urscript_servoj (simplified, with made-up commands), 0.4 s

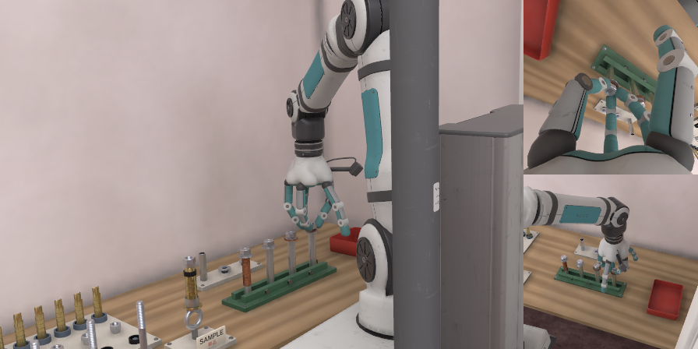R joints 35 5 114 0 60 -101, 424 -255 936, 0 0 -100, 41 91 0, 15, tips 0 -15 146, 89 -29 145, 9 12 145, -9 14 146, -89 -29 145. Torso joints 538. Camera -417 850 1337, 65 -73 -20, -76 -65 -5
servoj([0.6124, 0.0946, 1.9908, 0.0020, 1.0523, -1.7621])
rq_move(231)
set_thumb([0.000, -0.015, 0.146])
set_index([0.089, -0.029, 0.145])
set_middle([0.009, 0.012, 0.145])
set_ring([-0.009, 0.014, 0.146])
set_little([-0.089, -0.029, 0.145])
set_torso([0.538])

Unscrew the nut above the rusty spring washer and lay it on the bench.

servoj([0.6119, 0.0984, 1.9825, 0.0004, 1.0569, -2.6260])
rq_move(254)
set_thumb([0.000, -0.003, 0.139])
set_middle([0.005, 0.006, 0.142])
set_ring([-0.003, 0.004, 0.139])
